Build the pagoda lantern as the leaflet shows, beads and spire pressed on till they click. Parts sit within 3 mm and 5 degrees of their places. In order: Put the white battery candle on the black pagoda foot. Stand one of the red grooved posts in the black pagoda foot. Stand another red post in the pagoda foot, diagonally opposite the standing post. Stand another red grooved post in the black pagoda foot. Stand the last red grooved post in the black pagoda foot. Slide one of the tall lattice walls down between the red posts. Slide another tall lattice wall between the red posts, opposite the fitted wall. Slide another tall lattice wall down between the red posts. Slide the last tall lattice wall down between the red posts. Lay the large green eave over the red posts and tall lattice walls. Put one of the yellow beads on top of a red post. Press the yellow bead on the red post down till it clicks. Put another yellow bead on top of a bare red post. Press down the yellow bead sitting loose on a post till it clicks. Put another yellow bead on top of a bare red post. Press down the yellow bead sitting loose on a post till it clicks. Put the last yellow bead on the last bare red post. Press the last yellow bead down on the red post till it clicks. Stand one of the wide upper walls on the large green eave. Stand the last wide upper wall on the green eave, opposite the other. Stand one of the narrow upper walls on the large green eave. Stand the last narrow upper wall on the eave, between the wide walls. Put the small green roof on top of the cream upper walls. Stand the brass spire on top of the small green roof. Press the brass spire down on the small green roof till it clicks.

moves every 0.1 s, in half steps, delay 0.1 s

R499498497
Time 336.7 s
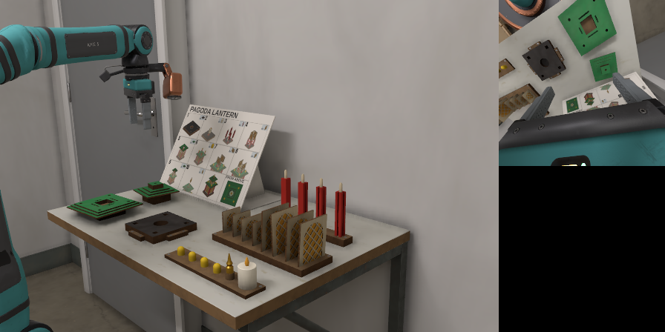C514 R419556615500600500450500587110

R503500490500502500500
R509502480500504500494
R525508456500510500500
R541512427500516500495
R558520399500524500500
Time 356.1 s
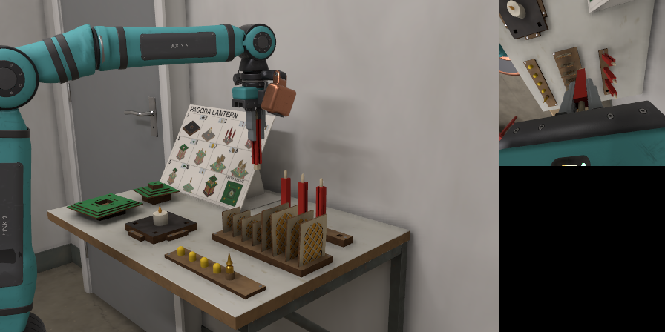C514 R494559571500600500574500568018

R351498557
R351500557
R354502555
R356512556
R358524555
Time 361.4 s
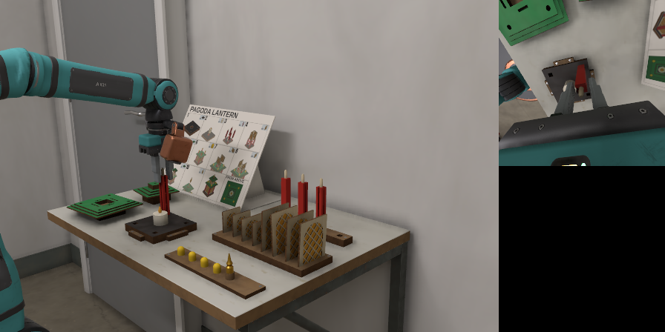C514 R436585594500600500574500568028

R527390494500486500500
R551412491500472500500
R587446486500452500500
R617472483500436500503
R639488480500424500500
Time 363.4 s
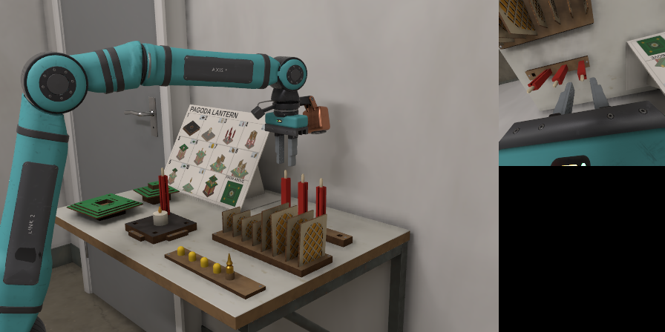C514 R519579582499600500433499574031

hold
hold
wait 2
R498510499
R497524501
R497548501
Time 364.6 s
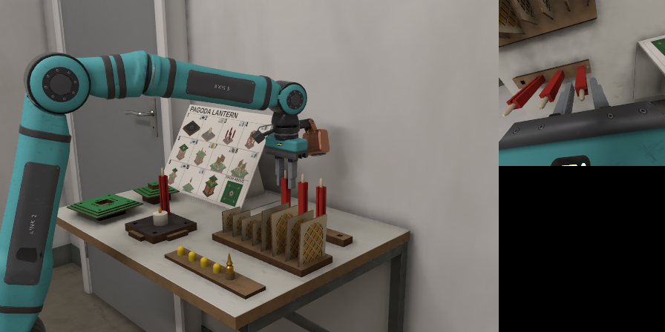C514 R519597582499600500433499574031

R498524499
hold
hold
hold
R498496499501500498469
hold
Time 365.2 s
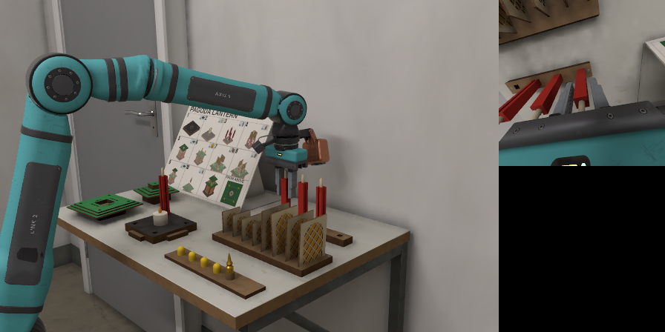C514 R519600582500600500433499574031

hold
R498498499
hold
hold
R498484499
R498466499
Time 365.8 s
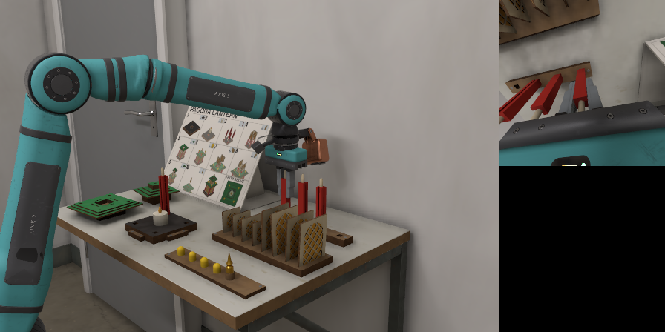C514 R519600582500600501433500574018

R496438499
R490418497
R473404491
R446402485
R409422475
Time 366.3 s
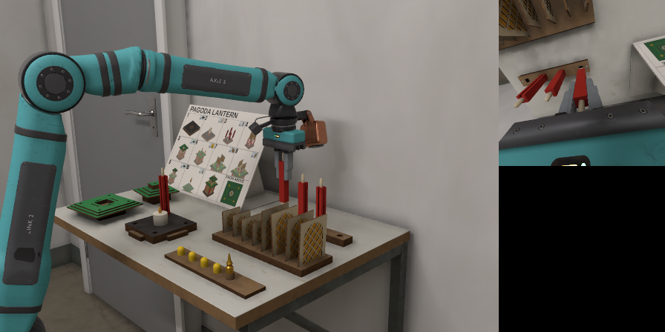C514 R517586581500600501433500574018

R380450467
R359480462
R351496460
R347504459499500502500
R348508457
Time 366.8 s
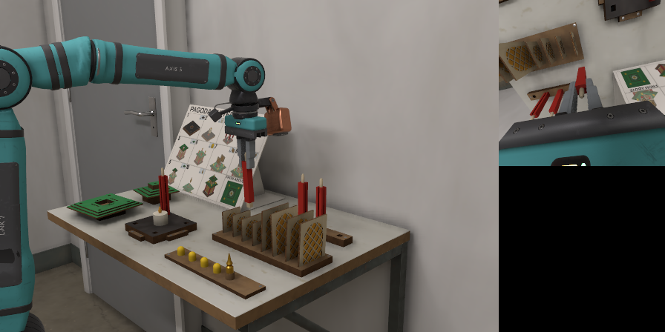C514 R487578574501600501433500574017

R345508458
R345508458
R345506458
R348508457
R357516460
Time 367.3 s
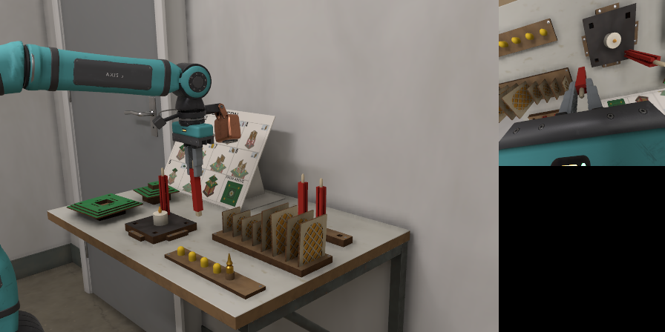C514 R454581565500600500433500574017

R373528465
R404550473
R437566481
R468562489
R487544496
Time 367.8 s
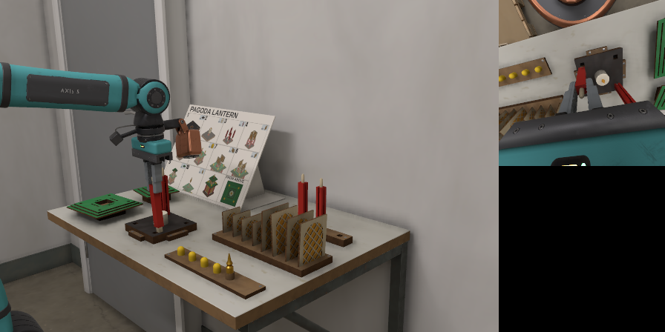C514 R435590559501600500433501574018

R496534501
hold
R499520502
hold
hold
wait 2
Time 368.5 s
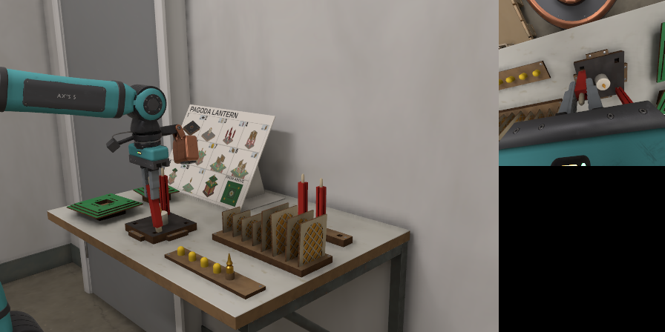C514 R434592559501600501433500574018

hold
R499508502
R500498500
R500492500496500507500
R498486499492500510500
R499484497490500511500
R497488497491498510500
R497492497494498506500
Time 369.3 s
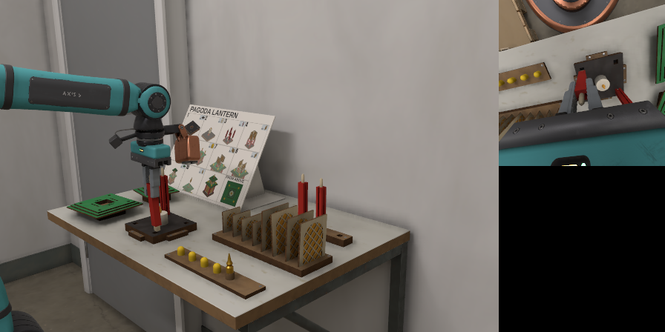C514 R434590559495600496433500574018

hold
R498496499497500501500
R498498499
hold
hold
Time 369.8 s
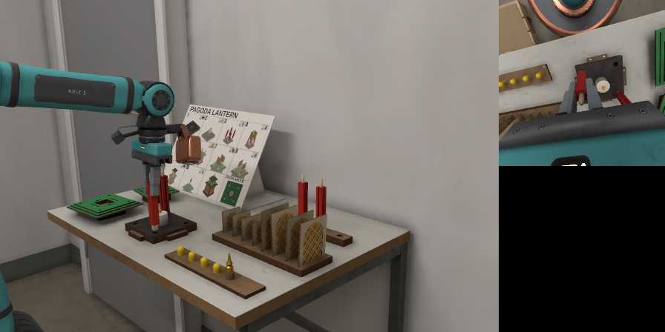C514 R434590559493600494432500574018

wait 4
R498506499
R498514499
R498520499
R498522499
R498520499
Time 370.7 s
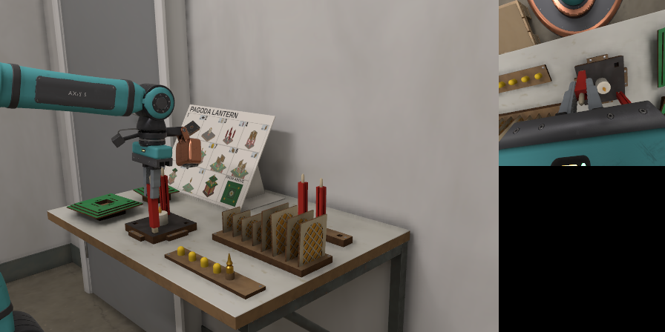C514 R434592559493600494432500574018

R498518499
hold
hold
hold
hold
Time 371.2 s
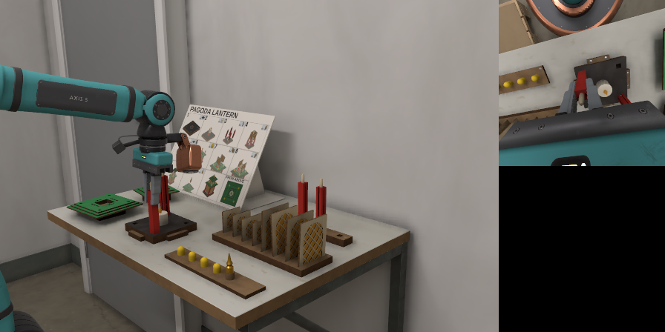C514 R434595559493600494432500574018

R500498500500500500511
hold
hold
R499498497
hold
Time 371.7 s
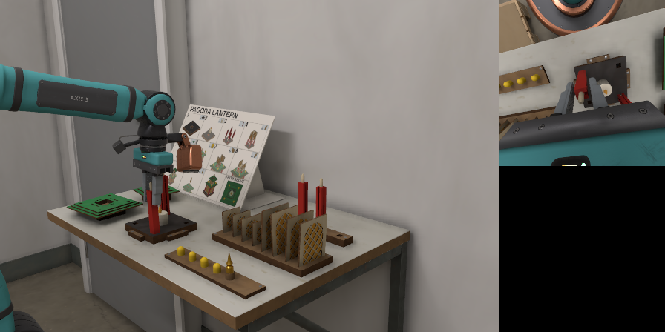C514 R434595559493600494432500574029

hold
hold
R498484499
R498466499
R498434499
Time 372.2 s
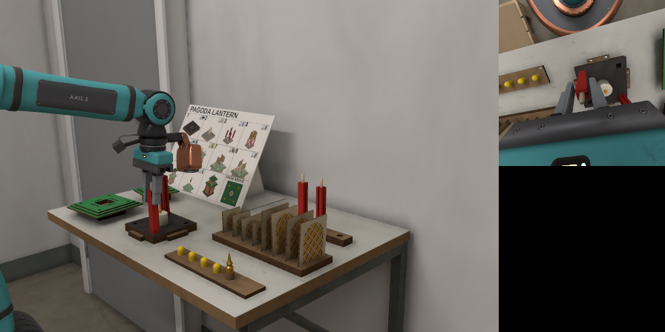C514 R434593559493600494432500574029

R498408499
R500386500
R506378500502496501500
R525392502502488501500
R547414505502478501500
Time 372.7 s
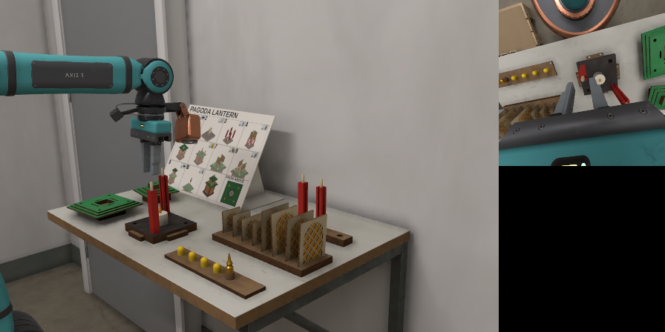C514 R435574559493600494432500573029

R581448510504462501500
R611474513504448501500
R635494517506436500500
R648502519506430500500
R652502518506428500500
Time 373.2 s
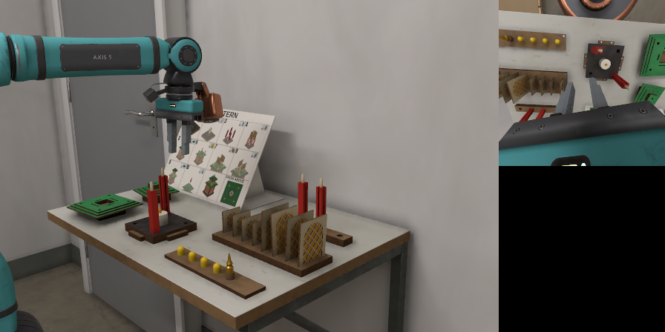C514 R459565562494600496409497541029

R652502518506426500503
R652504518507426498500
R652504518505426497500
R652504518505426497500
R654504518505426497500
